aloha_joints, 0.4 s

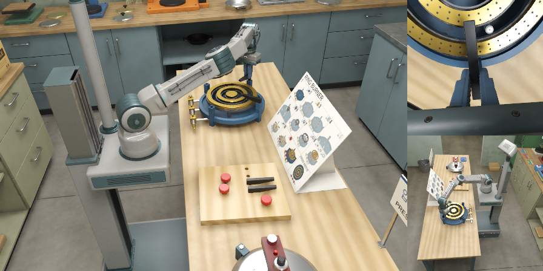R joints -16 71 70 54 -63 86 -159, 570 443 137, 0 0 -100, -71 70 0, 11. Torso joints 557. Base. Camera 258 -1050 922, 4 80 -60, 100 -9 -5
[-0.286, 1.241, 1.227, 0.946, -1.103, 1.507, -2.778, 0.10, 0.557, 0.000, 0.000, 0.000]

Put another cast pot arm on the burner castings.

[-0.280, 1.258, 1.213, 0.966, -1.108, 1.477, -2.770, 0.00, 0.557, 0.000, 0.000, 0.000]
